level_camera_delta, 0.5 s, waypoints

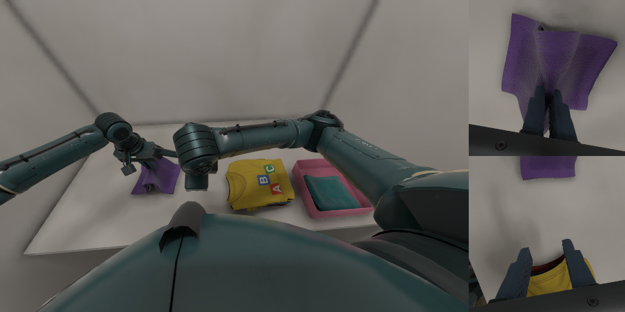R -104 373 246, -20 91 36, -5 -37 93, 38. L -303 461 338, 0 99 15, -100 0 -3, 8. Base. Head -14 50. Camera 1335, 0 77 64, 100 0 0

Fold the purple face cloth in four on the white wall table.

R500500500 L500440503499505501497 B500500500
